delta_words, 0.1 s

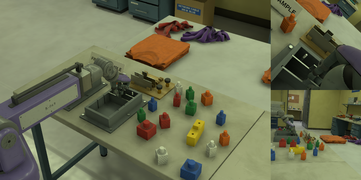R -106 1035 1445, -2 100 -1, 60 2 80, 6, tips 14 36 122, 23 56 122, 6 56 123, -8 29 65, -17 31 56. Base. Camera 1115, -2 58 82, 100 3 0

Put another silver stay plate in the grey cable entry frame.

R right 0 open 11t500494500i500506501m500506500r499501506l499500506
